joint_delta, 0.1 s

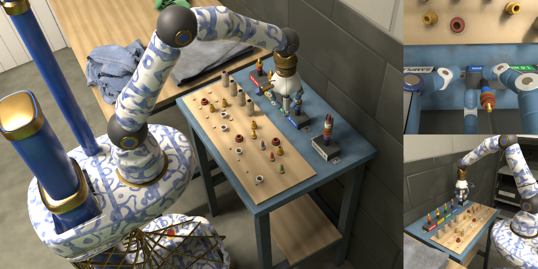R joints 15 29 10 98 -5 54 -62, 532 -57 113, 0 1 -100, 51 86 1, 30, tips 0 -23 147, 20 11 147, -20 11 146. Torso joints 498. Base. Camera 1 -877 1101, 19 65 -74, 89 -43 -14

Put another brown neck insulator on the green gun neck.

R499487462590517424607499t500500500i500499500m501499500
